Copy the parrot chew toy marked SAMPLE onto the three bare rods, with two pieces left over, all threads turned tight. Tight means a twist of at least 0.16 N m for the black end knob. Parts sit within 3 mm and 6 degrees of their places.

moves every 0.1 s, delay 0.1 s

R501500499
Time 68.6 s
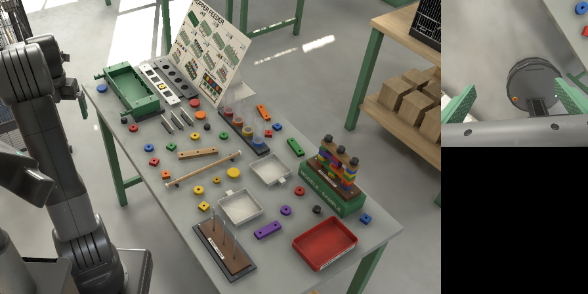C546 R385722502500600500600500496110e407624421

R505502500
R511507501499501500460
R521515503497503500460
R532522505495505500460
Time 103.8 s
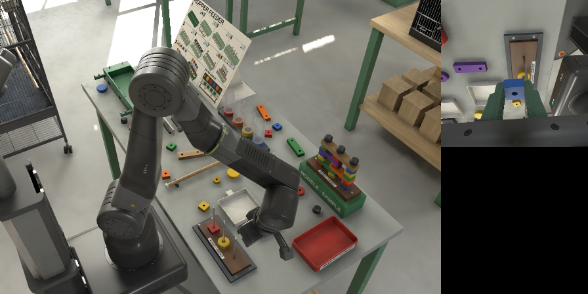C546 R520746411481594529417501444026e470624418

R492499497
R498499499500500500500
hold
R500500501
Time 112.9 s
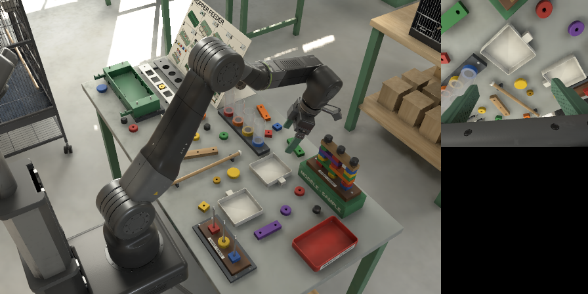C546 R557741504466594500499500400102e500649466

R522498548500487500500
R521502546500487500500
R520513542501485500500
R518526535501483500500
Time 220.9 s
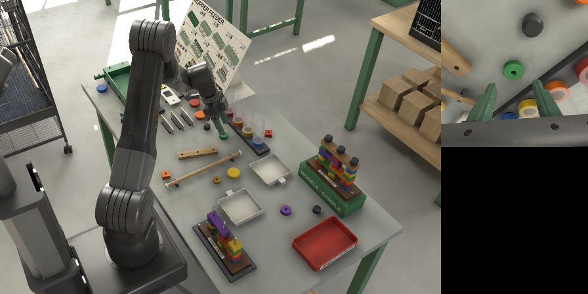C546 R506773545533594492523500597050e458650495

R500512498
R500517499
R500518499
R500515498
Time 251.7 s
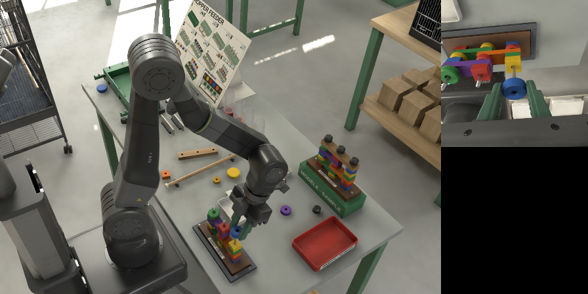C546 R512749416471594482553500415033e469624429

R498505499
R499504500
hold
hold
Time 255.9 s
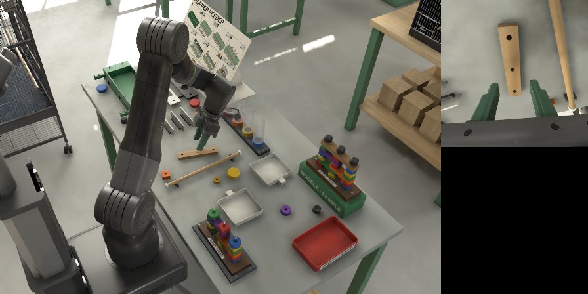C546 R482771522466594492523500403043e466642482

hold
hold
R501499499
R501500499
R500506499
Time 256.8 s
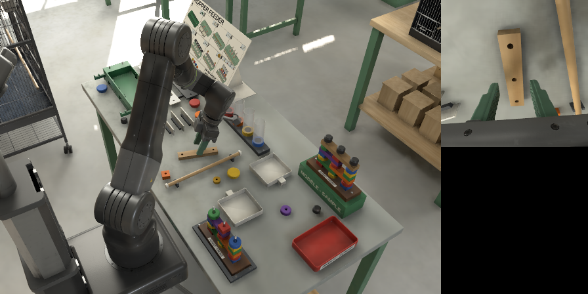C546 R482778522466594493522500402043e468646486

R500511499
R500505499
hold
hold
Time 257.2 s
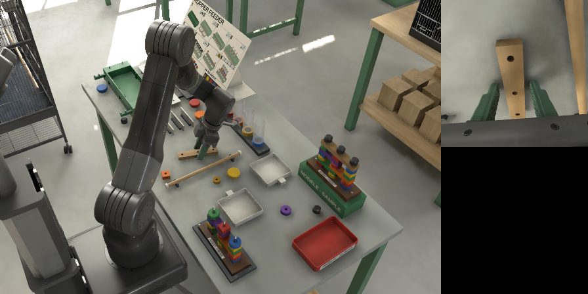C546 R482783523466594493522500402043e469649489

R499499498500500500460
R499500499500500500460
R500500499500500500460
R500499499500500500460
hold
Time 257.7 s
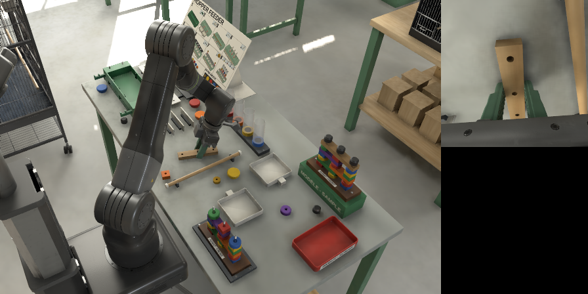C546 R482783523466594492522500402025e469649489

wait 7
R500499498
R500499497
hold
hold
hold
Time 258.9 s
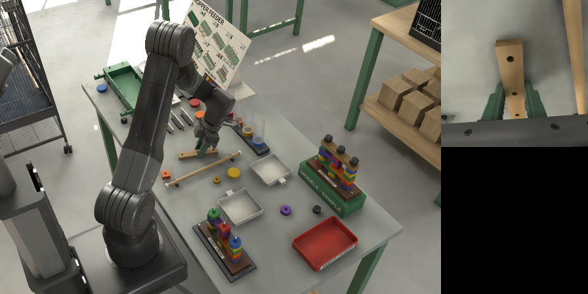C546 R482783522466594492522500402025e469649489

R500489499
R500478499
R500464498500503500500
R500454496500506500500
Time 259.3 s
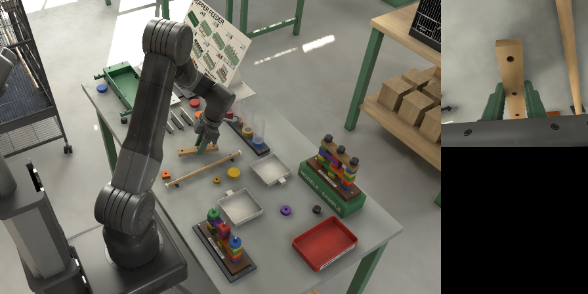C546 R482777522466594493521500402025e468646486

R501451489500511500500
R503454479500515500500
R506464468500517500500
R508475458500517500500
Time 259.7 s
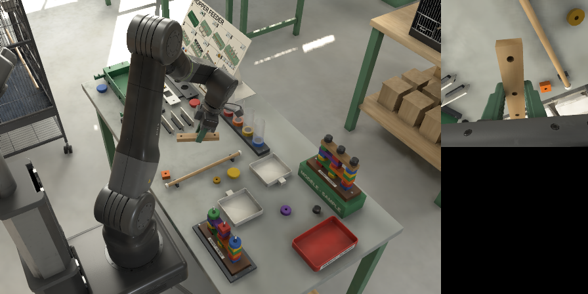C546 R484755514466594501499500400025e462631465

R509484452500515501500
R510489450499514500500
R510492449499514500500
R510493449500514500500
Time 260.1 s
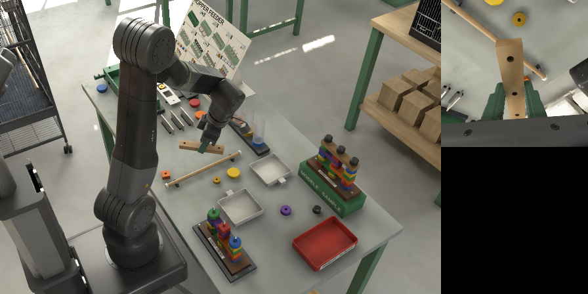C546 R487750495466594508479500402025e460626451

R510493449500514500500
R510492449499514500500
R510492449499514500500
R510493450499514500500
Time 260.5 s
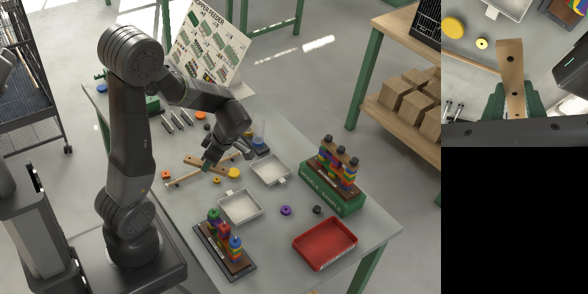C546 R492746469469594516455501411025e454621433

R510493450499514500500
R511493449499514499500
R511493449499514499500
R511493449499514500500
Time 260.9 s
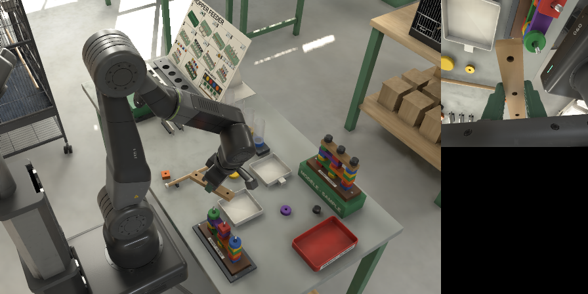C546 R496743447474594523436501423025e448620425

R511493449499514500500
R511494451499513500500
R510503458499513500500
R508513467499513500500
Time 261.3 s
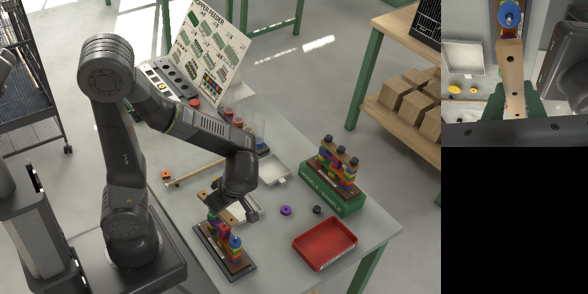C546 R500741428478594528423501436025e447620422

R505516481499510500500
R503514493499506500500
R501508499
hold
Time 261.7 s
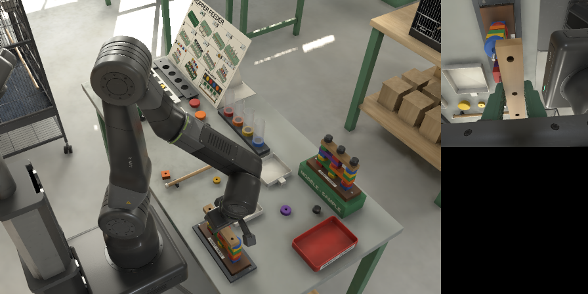C546 R502747421482594530415500447025e455621421

R500500501499500500500
hold
hold
hold
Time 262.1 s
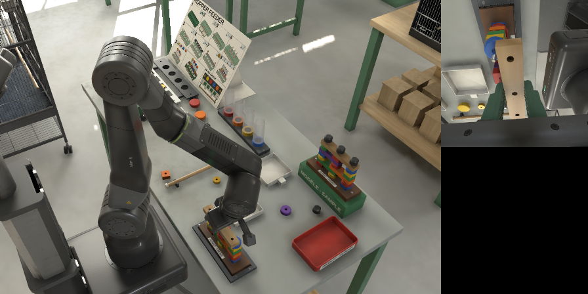C546 R502747421482594529415500447025e455621421

hold
hold
R500500501
hold
R500500501
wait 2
R501500506
R503501511
R505502515
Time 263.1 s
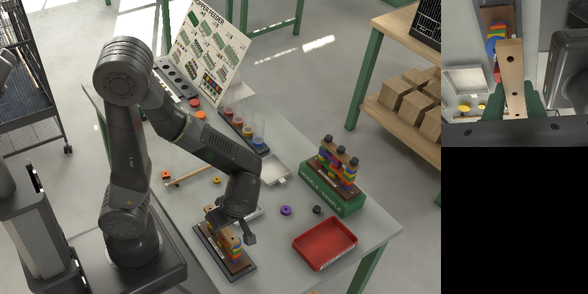C546 R502747422482594529415500447025e455621421

R505503515
R503504510
R501505505
R500505502
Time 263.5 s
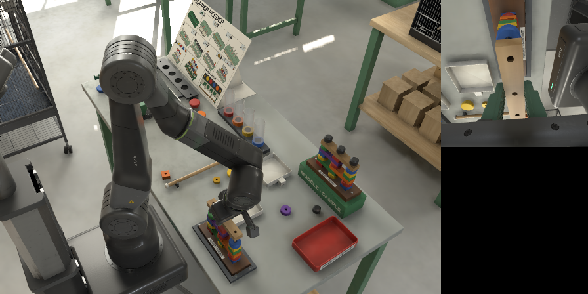C546 R504749428481594529415499447025e457621423

R500504500
hold
R499501500
hold
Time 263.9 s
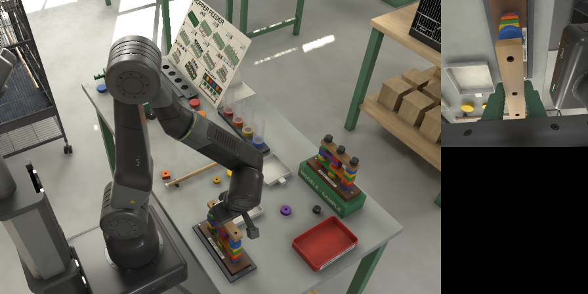C546 R505750428482594529415500447025e459622423

hold
R500506500
R500512500
R500512500
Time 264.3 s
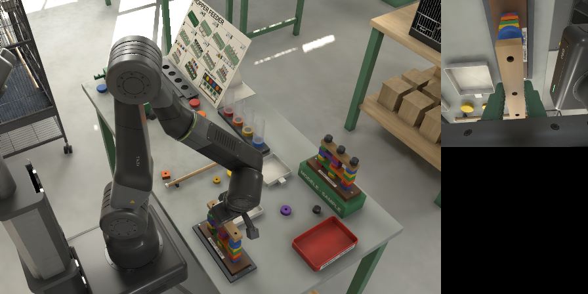C546 R504752428482594529415500447025e461622423

R499509500500500500510
hold
R500501500
hold
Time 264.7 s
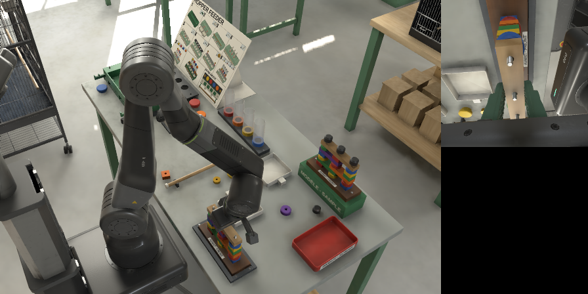C546 R504756428481594529415499447026e466623423

hold
hold
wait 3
R501491498
R502482497500499500500
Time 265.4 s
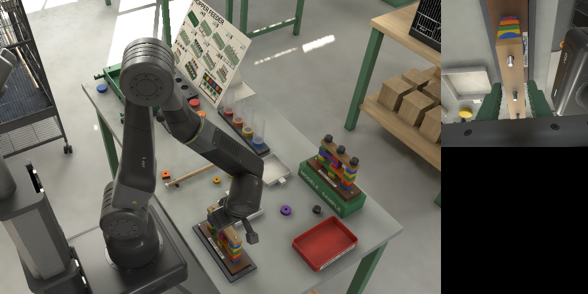C546 R505754428481594529415499447035e464623423

R496479503500496499500
R488482514499492499500
R479492528498489498500
R471502539498487498500
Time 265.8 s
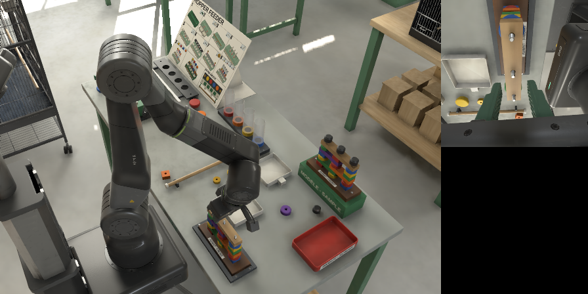C546 R502747432480594526420500440035e455621423

R468505543498487498500
R468506543498487498500
R468506543498486498500
R468506543499486498500
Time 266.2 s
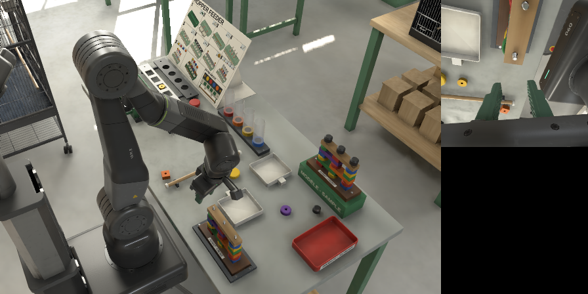C546 R488750451479596518434500425035e446620424

R469506543499487498500
R469506544499487498500
R469506544500486498500
R469506544500486498500
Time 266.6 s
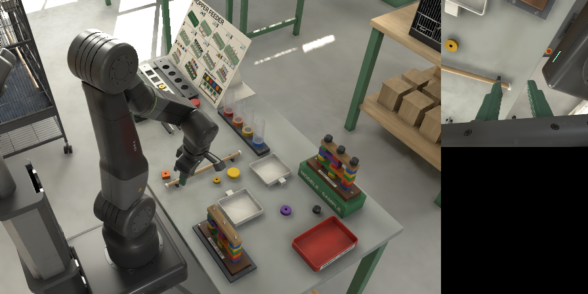C546 R473753472480598510454499411035e445620429

R469506544500487498500
R469506544500487498500
R469506544500487498500
R469506544500486498500
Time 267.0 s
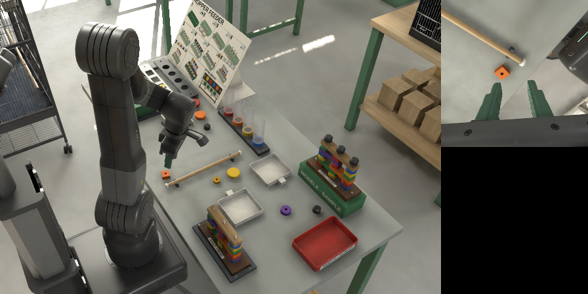C546 R461755489482598505470499405035e445621438

R469506544500486498500
R470506545500487498500
R470506545501487498500
R470506544501486497500
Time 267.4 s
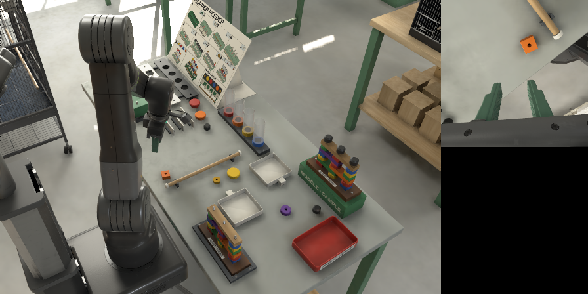C546 R446758511486599500493499400035e439626457

R470506544501486497500
R470506544501487498500
R470506544501487498500
R470506543501486497500
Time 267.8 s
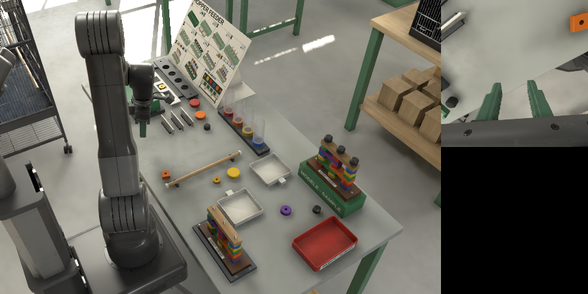C546 R433761531491600498514500401035e432632471

R470506543501486497500
R470506544501487498500
R470506544502487498500
R471506542502486498500
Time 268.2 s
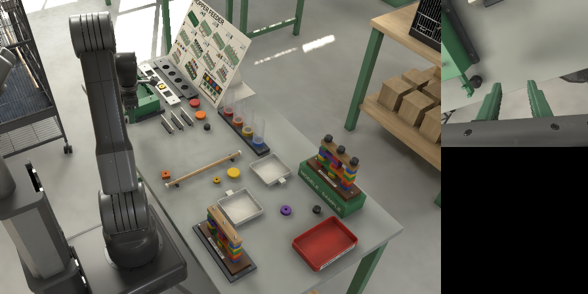C546 R421763549495600498532499405035e425639481

R475512536502487498500
R481519528502488498500
R490519515502491498500
R497514505501494499500
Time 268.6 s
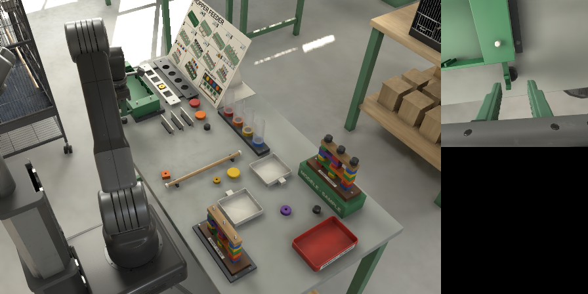C546 R411770564499600499550500413035e418650493

R500507500
hold
R501500499
hold
hold
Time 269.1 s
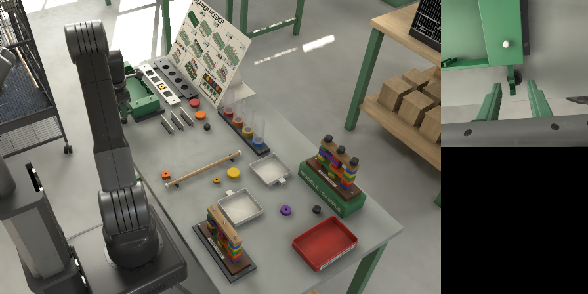C546 R411773564500600500553500415035e416653495

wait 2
R501498498
hold
R501499499
hold
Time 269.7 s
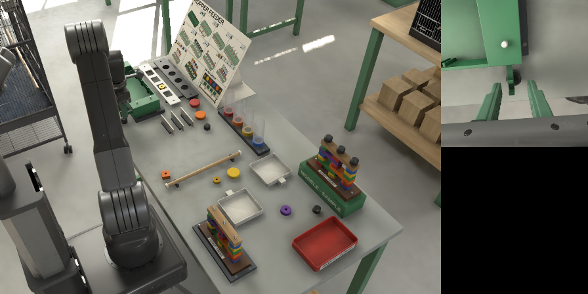C546 R411773564500600500553500415035e416652495

hold
R500505500501506500500
R500511500501511500500
R500516500500510500500
R501519500500508500500
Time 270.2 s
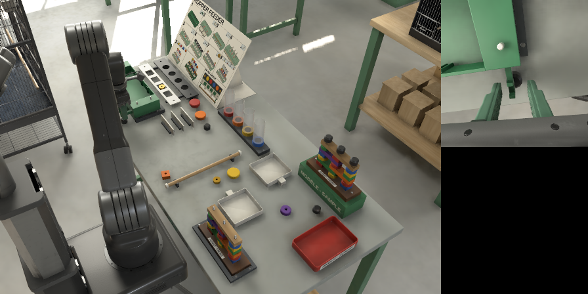C546 R411776564500600500544500410035e416655497

R501518499500505500500
R501514499
R500507499
hold
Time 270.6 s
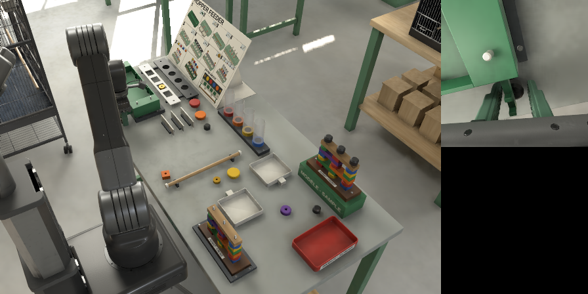C546 R411784564500600500538500408035e415658500

hold
R500499499500500500465
hold
hold
R501500500
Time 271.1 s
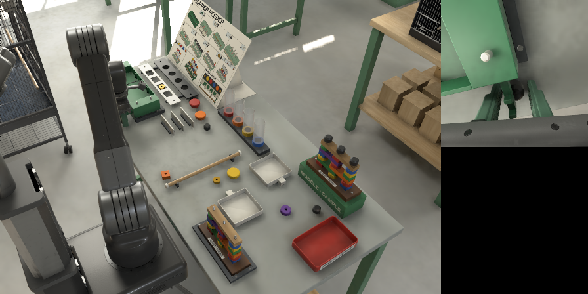C546 R411784564500600500538500408029e415658500

hold
hold
hold
R499499498
R497499497
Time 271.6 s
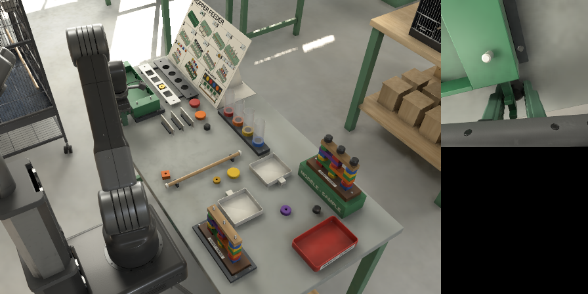C546 R411784564500600500538500408024e415658500

R496499496
R496499496
R496498497
R496498497
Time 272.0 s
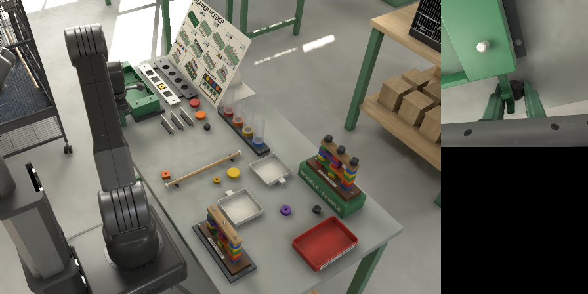C546 R409783563500600500538500408024e414657499

R496499496
R495499496
R495498496
R496498496
